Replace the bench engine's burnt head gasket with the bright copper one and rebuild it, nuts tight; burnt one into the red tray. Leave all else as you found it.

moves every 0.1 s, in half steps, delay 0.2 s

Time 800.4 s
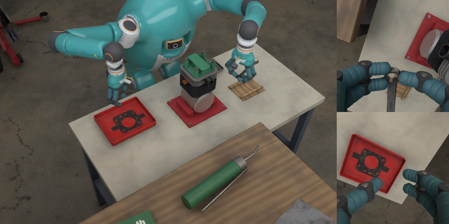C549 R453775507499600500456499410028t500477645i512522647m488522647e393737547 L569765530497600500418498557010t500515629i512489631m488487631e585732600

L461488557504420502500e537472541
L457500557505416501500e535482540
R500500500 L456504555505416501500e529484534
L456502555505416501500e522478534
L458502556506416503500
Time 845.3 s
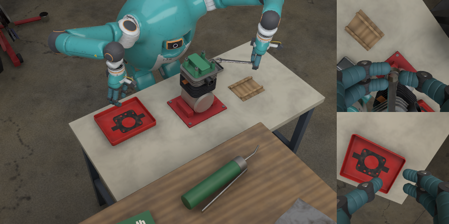C549 R453775507499600500456499410028t500477645i512522647m488522647e393737547 L588770553493599510480508402010t500515630i512489630m488487631e605728619

L490498499
L490500499
L491500501
L491500501
L490498499
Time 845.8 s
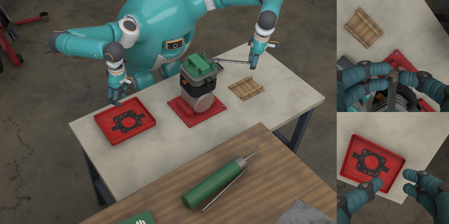C549 R453775507499600500456499410028t500477645i512522647m488522647e393737547 L586769553493599510480508402010t500515630i512489630m488487631e605728619

L492498498
L496500500
hold
hold
hold
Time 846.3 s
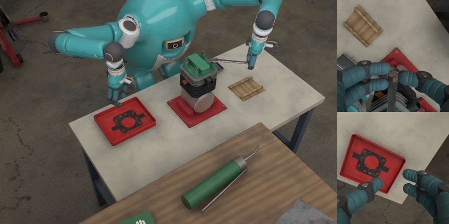C549 R453775507499600500456499410028t500477645i512522647m488522647e393737547 L584769553493599510480508402010t500515630i512489630m488487631e604728619

L498500492499508503500
L497500483499514503500
L495500480500516500500
L494498481500516500500
L493498479500516500500
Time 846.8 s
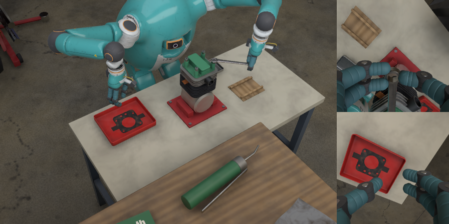C549 R453775507499600500456499410028t500477645i512522647m488522647e393737547 L584769551493599510474508404011t500515630i512489630m488487631e603728617

L493500476500516500500
L493500479
hold
hold
hold
